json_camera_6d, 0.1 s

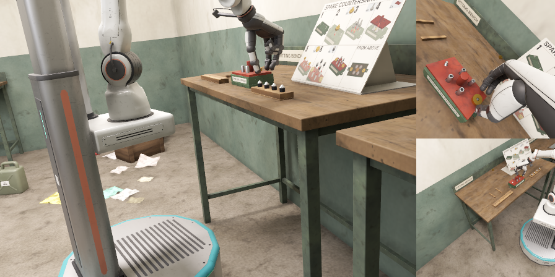R 204 -265 1286, 13 95 29, 79 -28 55, 40, tips 21 34 177, 34 95 178, 9 95 177, -14 57 94, -31 55 84. Base. Camera 1058, -11 -95 -28
{"arm": {"position": [0.204, -0.265, 1.286], "rotation": [-0.605, -0.153, 0.782, 0.785, -0.278, 0.553], "gripper": 0.040, "thumb": [0.021, 0.034, 0.177], "index": [0.034, 0.095, 0.178], "middle": [0.009, 0.095, 0.177], "ring": [-0.014, 0.057, 0.094], "little": [-0.031, 0.055, 0.084]}, "base": [0.000, 0.000, 0.000]}

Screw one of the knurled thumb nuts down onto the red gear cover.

{"arm": {"position": [0.188, -0.263, 1.292], "rotation": [-0.724, -0.114, 0.680, 0.678, -0.301, 0.671], "gripper": 0.039, "thumb": [0.021, 0.035, 0.177], "index": [0.034, 0.095, 0.178], "middle": [0.009, 0.095, 0.177], "ring": [-0.014, 0.057, 0.094], "little": [-0.030, 0.055, 0.084]}, "base": [0.000, 0.000, 0.000]}
